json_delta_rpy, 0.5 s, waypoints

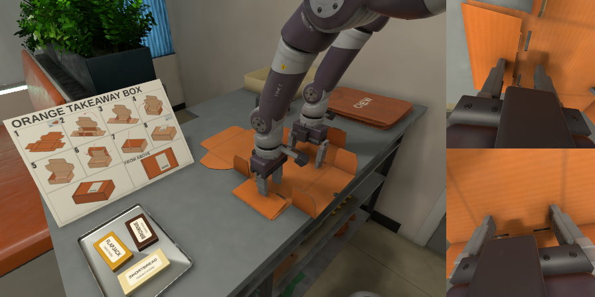R 488 -76 16, 0 7 -100, 100 0 0, 93. L 478 116 26, 0 -10 -100, 0 -100 10, 50. Base. Camera 174 531 498, 64 -53 -56, -67 -74 -7

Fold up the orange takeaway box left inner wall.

{"right": {"position": {"x": -1.6, "y": 1.2, "z": -10.9}, "rotation": {"roll": 0.6, "pitch": 0.1, "yaw": -0.1}, "grip": 1.00}, "left": {"position": {"x": -0.4, "y": 28.8, "z": 60.1}, "rotation": {"roll": -0.1, "pitch": 0.2, "yaw": 0.0}, "grip": 0.64}}
